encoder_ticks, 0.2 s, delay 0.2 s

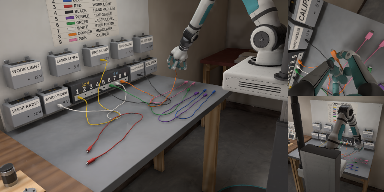R joints 15 26 120 -102 -4 -66, 628 -134 132, 54 -7 -84, -75 42 -52, 39, tips 0 28 100, 12 -2 145, 16 22 109, -16 22 108, -13 -1 146. Torso joints 752. Base. Camera -194 1128 526, 60 -71 -36, -77 -63 -5
2220,2344,3417,890,2001,1295,39,0,28,100,12,-2,145,16,22,109,-16,22,108,-13,-1,146,752,0,0,2048

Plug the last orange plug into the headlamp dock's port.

2217,2343,3418,894,2003,1292,39,0,28,100,0,-1,139,16,22,109,-16,22,108,0,0,139,752,7,24,2048
